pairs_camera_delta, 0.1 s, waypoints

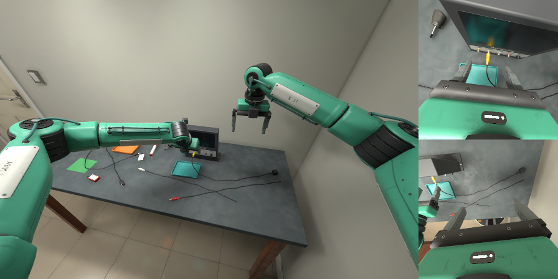R 160 -41 623, 0 79 61, 99 7 -9, 110. L -92 54 779, 11 38 92, 98 13 -17, 75. Camera 636, 0 -79 -61

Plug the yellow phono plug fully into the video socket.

R: position x=+1 y=+0 z=+0 rotation rx=+0.1 ry=+0.0 rz=+0.0 | L: position x=-8 y=-9 z=-53 rotation rx=-0.6 ry=-0.9 rz=-0.4 grip=+15
